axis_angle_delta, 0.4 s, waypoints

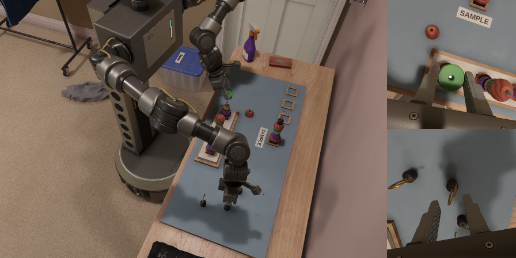R 674 -373 112, 0 1 -100, 35 -94 -1, 34. L 460 12 197, 41 11 -91, 26 -97 0, 35. Camera 825 -878 1236, -31 51 -81, 86 52 0

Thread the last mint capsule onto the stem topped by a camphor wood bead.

right position: 0.1 0.0 0.0; rotation: -0.24 -0.26 -0.94 0.5
left position: 0.0 -0.1 -3.5; rotation: -0.11 0.12 0.99 0.2; gripper: 3.0
